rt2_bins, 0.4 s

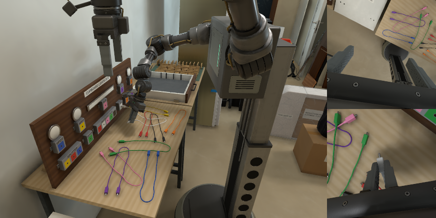R 546 -96 915, 35 25 -90, 58 -81 0, 12. L 481 399 1400, 0 0 -100, 0 -100 0, 110. Base. Camera 339 948 1572, 2 -87 -49, -100 -2 0

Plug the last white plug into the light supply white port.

0 152 151 139 127 128 41 255 128 128 128 128 128 128 0 128 128 128
